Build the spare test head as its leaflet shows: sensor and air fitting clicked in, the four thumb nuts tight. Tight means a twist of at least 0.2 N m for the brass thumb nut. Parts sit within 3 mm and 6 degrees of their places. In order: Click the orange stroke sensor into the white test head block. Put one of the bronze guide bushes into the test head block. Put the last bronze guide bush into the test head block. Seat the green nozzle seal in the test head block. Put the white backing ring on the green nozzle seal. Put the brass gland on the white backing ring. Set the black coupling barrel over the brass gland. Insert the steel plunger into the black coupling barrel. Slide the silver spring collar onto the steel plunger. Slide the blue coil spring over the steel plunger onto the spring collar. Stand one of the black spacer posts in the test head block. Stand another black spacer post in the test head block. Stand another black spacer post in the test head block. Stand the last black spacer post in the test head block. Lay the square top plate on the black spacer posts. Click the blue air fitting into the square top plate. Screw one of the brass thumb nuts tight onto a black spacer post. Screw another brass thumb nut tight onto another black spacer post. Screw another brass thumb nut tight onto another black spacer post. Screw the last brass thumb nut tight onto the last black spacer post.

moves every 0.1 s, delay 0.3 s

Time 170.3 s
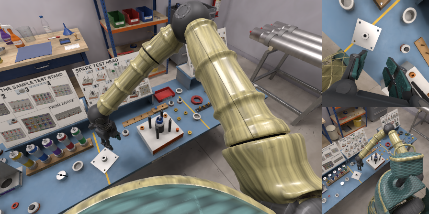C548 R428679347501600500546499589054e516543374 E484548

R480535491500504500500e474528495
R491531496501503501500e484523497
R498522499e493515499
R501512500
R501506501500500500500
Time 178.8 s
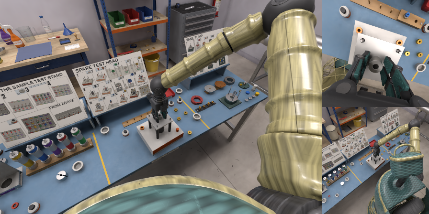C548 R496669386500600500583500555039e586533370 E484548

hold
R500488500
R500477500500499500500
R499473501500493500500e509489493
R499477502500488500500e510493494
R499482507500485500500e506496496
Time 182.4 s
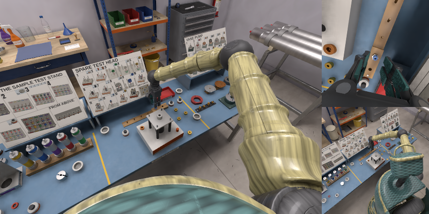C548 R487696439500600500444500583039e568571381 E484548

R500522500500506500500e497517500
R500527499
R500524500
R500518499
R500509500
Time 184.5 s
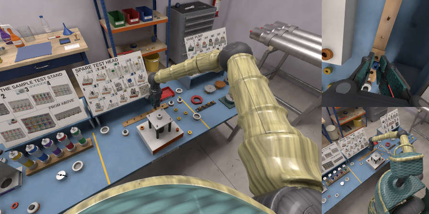C548 R487694437500600501450499586017e570570380 E484548

R504456468e525469490
R505459465
R505462463
R505465460499501500500e522473488
R505467458e523476487
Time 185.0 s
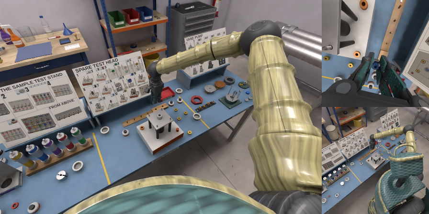C548 R490669422499600501450499587017e583550376 E484548

R506468456e520478487
R507470456e520479486
R506476456e518482487
R505483459e514487490
R503498472e507495496
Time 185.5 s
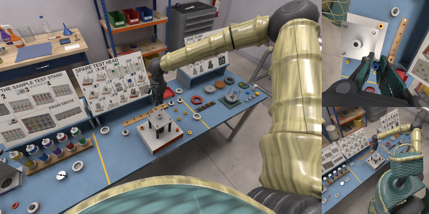C548 R493652399499600501451499587017e595537368 E484548

R502511486499501500500e500504501
R501515495e498507503
R500511499e496506503
R500507499e498504502
R500504498e499503501
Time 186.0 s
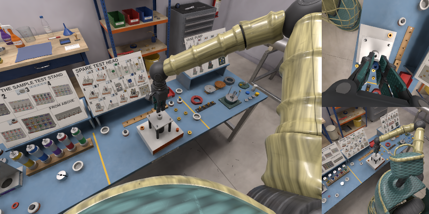C548 R496652386499600500452500588017e599535366 E484548

R499502499e499502501
R499502500
hold
R500500500
hold
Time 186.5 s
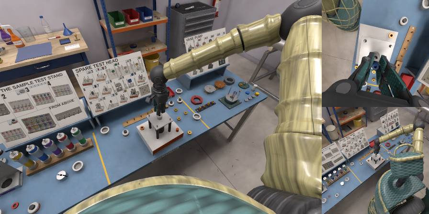C548 R495655386499600500452500588017e598536367 E484548

hold
R500505500
R500511500
R499511500
R499508500
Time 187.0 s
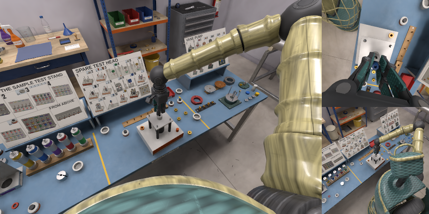C548 R496655386499600500452500588017e598537367 E484548

R500506499
R500505499
R500503499
hold
hold
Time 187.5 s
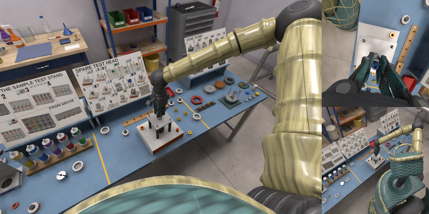C548 R496660386499600500452500588017e596539369 E484548

hold
R500503500
R500507500
R499508500e499507502
R499507500
hold
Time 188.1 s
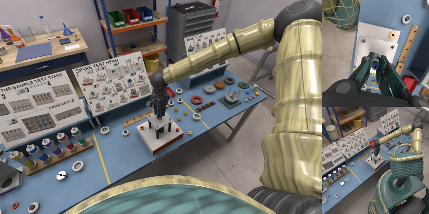C548 R496662386499600500452500588017e596539369 E484548

R500507500500500500500
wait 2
R500503500
R500499500
R500498500
hold
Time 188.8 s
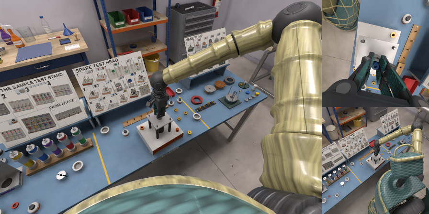C548 R495662387500600500452500588017e595540369 E484548

hold
hold
R500499500500500500514
R500499500500500500510
hold
R499499499
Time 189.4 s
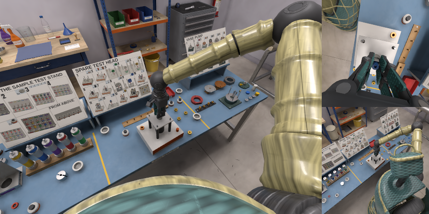C548 R496662386500600500452500588018e596540369 E484548

R499500499
hold
hold
hold
R500487500
R501475501500500500523e509489493
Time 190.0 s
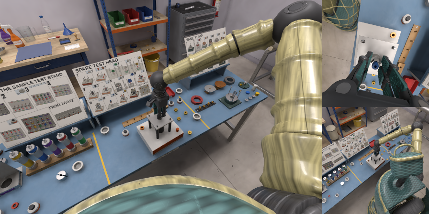C548 R496662386500600500452500588027e596539369 E484548

R509471508e516489490
R518477516e521493489
R527496524e522504491
R532519529e520515495
R533531530500500499500e514520499
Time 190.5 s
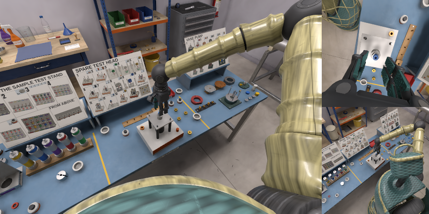C548 R500651390499600500452500588050e602535365 E484548

R532533529e512520500
R529535526e509521501
R529537525e506522502
R527540523e504523503
R524543521e502525504
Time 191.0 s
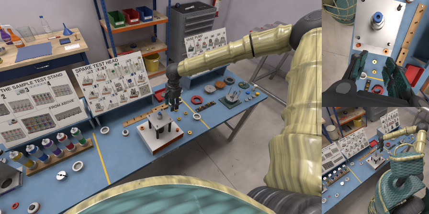C548 R517666406500600499452501588050e610545364 E484548

R519547518e497525506
R515547513e492525508
R509542508e490522508
R504536503e491521507
R500524500e493515505
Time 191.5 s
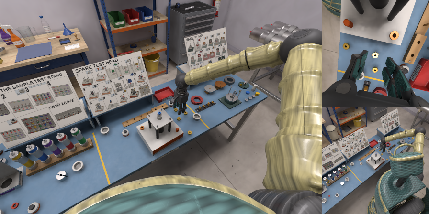C548 R529690417500600499452501588050e609559367 E484548

R499513499e495507503
R499507499e498503501
R499504499e498502501
Re500500500
hold
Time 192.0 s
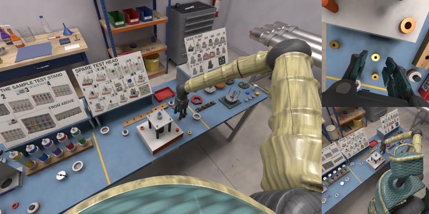C548 R530702418500600500452500588050e606565369 E484548

hold
hold
R499509500500500499493
R499519500
R499522500e495515503
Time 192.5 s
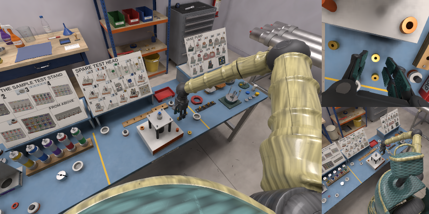C548 R530703418500600500452500588050e606566369 E484548

R499518500e497514502
R500512500e496509502
R500507499e498504501
R499504499e500503500
R499501500
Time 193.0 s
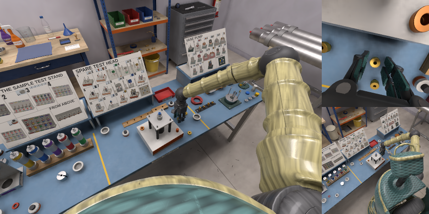C548 R530713418501600500452501588043e602572371 E484548

R500502499
hold
R500500500500500500470
hold
R499499499
hold
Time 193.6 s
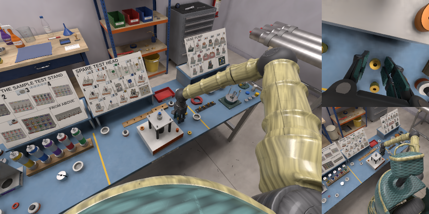C548 R530714418501600500452500588043e602573371 E484548

hold
hold
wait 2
R500489500500497500500
R499478500500493500500
R498470499500489500500
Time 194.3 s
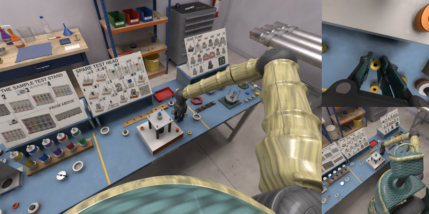C548 R530714418501600500452500588022e602573371 E484548

R496466498500485500500e510481494
R494464497500482500500e510483494
R493464496499482500500e509483494
R490463496500482500500e506481495
R488465494500482500500e503482496
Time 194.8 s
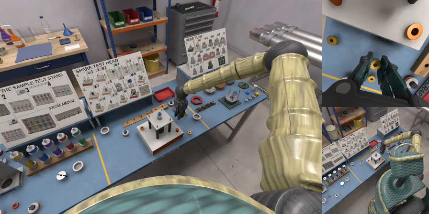C548 R529700418500600501435500576022e607563368 E484548

R486463493499482500500e502481496
R484463492499482499500e500482497
R482463491500482499500e500483497
R480464491500482500500
R478464490499482500500
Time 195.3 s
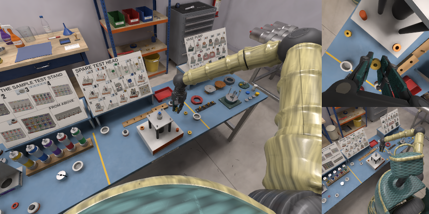C548 R523680414500600500413500549022e609553366 E484548

R475463488499482500500
R472463487500482500500e492483500
R471464486500483500500e490486501
R473469486499482500500
R476477488499482500500
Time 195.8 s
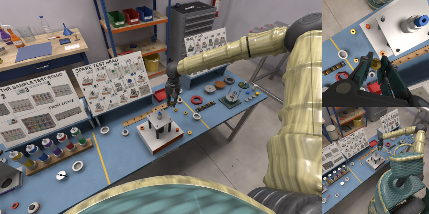C548 R511660409500600501401500517022e606543365 E484548

R482488491500483500500
R489500495500485500500
R495507498500490500500e498506503
R499511499500494500500
R500511500
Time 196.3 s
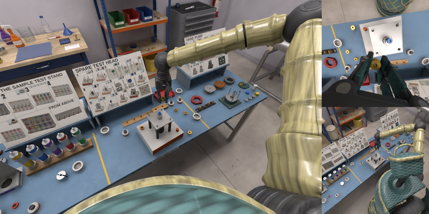C548 R499648402500600501401500483022e601538366 E484548

R499508500
R499506499
R499504499
R500503499
R500502500
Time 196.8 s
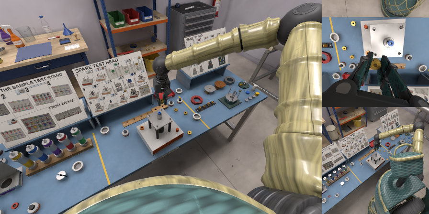C548 R498653402500600500403500476022e600541368 E484548

R500501500
hold
hold
Re505508500
Re510516500
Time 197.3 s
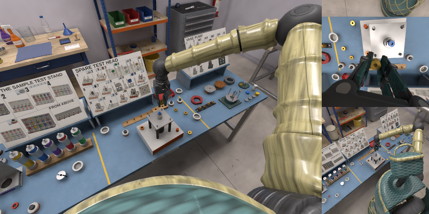C548 R498654402500600500403500476022e599541368 E484548

R500500499e512521500
Re512524500
Re510524500
R499500500
Re503507500
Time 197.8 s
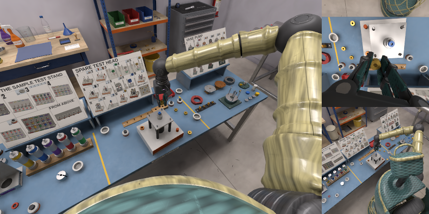C548 R498654402500600500403500476022e604550368 E484548

hold
hold
hold
R500506499
R500513499
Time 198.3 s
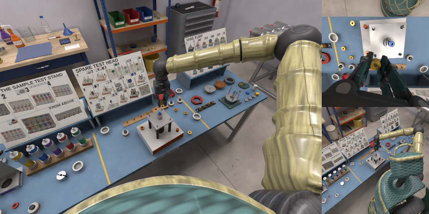C548 R498655402500600501403500476022e606554368 E484548

R500515499
R500514500
R500514499
R500513499e498509502
R500511499e500508501
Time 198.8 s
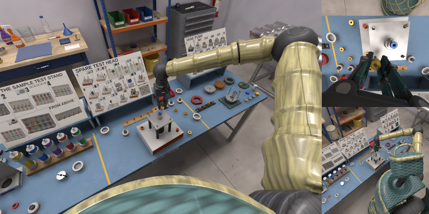C548 R498661402500600501403500476022e604556369 E484548

R500510500e499505501
R500506499e499505501
Re501503500
hold
hold
